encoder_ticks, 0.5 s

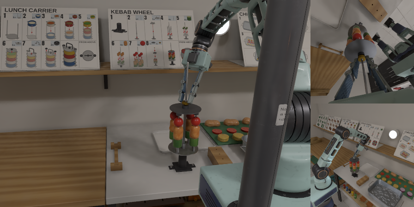R joints 9 35 11 82 14 84 -139, 492 78 309, -35 34 -87, -69 -72 0, 26. Torso joints 423. Base. Camera -401 375 603, 93 -18 -32, -19 -98 1
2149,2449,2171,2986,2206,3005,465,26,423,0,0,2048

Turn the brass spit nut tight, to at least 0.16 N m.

2178,2250,2106,3301,2435,2674,843,0,423,0,0,2048
